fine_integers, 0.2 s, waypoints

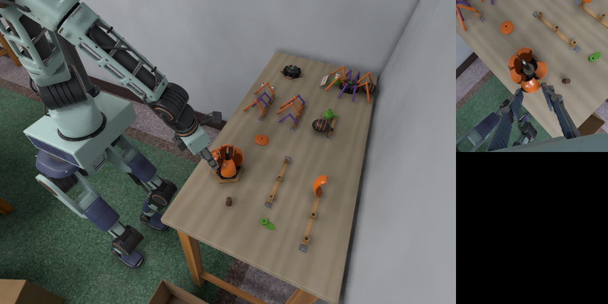R 447 84 918, 16 27 -95, 86 -50 0, 48. Base. Camera 720 -367 1569, -27 59 -76, 90 43 1
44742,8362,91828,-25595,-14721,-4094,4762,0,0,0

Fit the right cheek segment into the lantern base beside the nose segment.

44763,8413,91680,-25615,-14701,-4108,4197,2,3,0
